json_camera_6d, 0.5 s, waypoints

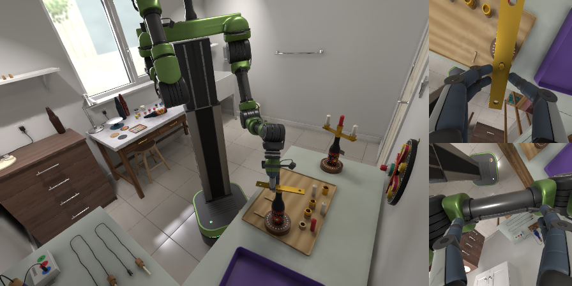R -225 -359 841, 13 84 53, 28 48 -83, 126, tips 0 -75 146, 12 74 147, -12 74 147. L 255 182 852, 22 81 55, -32 59 -74, 26, tips 0 21 144, 12 -21 147, -12 -22 146. Base. Camera 1662, -13 -84 -53
{"right": {"position": [-0.225, -0.359, 0.841], "rotation": [0.952, -0.256, 0.169, 0.277, 0.484, -0.830], "gripper": 0.126, "thumb": [0.000, -0.075, 0.146], "index": [0.012, 0.074, 0.147], "middle": [-0.012, 0.074, 0.147]}, "left": {"position": [0.255, 0.182, 0.852], "rotation": [0.923, 0.014, -0.385, -0.318, 0.589, -0.742], "gripper": 0.026, "thumb": [0.000, 0.021, 0.144], "index": [0.012, -0.021, 0.147], "middle": [-0.012, -0.022, 0.146]}, "base": [0.000, 0.000, 0.000]}

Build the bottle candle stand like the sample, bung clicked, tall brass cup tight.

{"right": {"position": [-0.225, -0.359, 0.841], "rotation": [0.952, -0.257, 0.168, 0.277, 0.484, -0.830], "gripper": 0.126, "thumb": [0.000, -0.075, 0.146], "index": [0.012, 0.074, 0.147], "middle": [-0.012, 0.074, 0.147]}, "left": {"position": [0.270, 0.144, 0.835], "rotation": [0.899, 0.053, -0.435, -0.383, 0.577, -0.721], "gripper": 0.039, "thumb": [0.000, 0.028, 0.145], "index": [0.012, -0.028, 0.147], "middle": [-0.012, -0.027, 0.146]}, "base": [0.000, 0.000, 0.000]}
